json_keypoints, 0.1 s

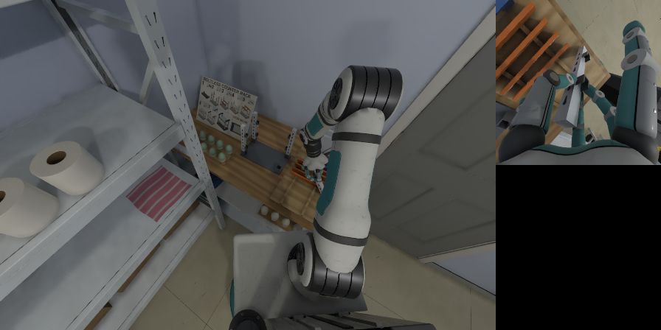R 461 -185 167, -29 -32 -90, -75 66 0, 18, tips 0 -18 147, 95 -30 143, 10 13 147, -9 14 147, -97 -32 141. Base. Camera 15 182 952, 57 -3 -82, -6 -100 0
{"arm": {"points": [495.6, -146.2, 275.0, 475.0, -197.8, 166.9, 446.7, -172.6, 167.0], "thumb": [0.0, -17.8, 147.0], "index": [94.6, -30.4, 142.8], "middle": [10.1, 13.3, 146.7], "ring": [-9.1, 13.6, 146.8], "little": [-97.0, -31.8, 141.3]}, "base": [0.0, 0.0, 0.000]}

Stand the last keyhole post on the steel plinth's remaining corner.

{"arm": {"points": [496.0, -145.6, 275.0, 469.6, -192.6, 167.2, 452.2, -177.1, 167.3], "thumb": [0.0, -10.2, 143.2], "index": [94.2, -30.2, 143.1], "middle": [9.5, 8.3, 144.6], "ring": [-9.1, 7.6, 144.8], "little": [-95.9, -31.1, 141.8]}, "base": [0.0, -0.1, 0.000]}
